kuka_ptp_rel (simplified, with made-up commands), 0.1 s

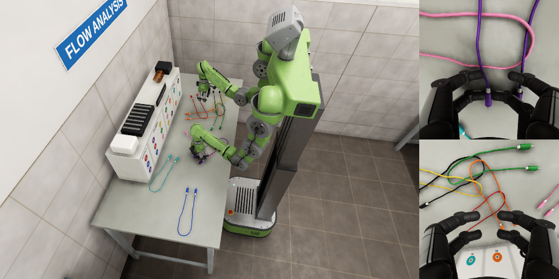R joints 24 -13 57 69 119 150 13, 444 -360 147, 0 0 -100, 15 99 0, 26, tips 18 -21 130, 18 21 130, -18 21 130, -18 -21 130. L joints -27 3 1 95 138 123 127, 409 30 3, 1 -1 -100, -79 61 -1, 38, tips 18 37 134, 18 -17 136, -18 -12 129, -18 10 129. Torso joints 834. Base. Camera 182 906 1284, 11 -62 -78, -98 -18 0

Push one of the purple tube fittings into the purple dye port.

R: PTP_REL {A1 -0.03, A2 -0.13, A3 0.10, A4 0.08, A5 -0.05, A6 0.05, A7 -0.02}
R: GRIP(26.5)
L: PTP_REL {A1 0.02, A2 -0.08, A3 0.02, A4 0.10, A5 0.00, A6 0.01, A7 -0.03}
L: GRIP(43.4)
L: SET_index({index_x 0.0, index_y 1.0, index_z -0.1})
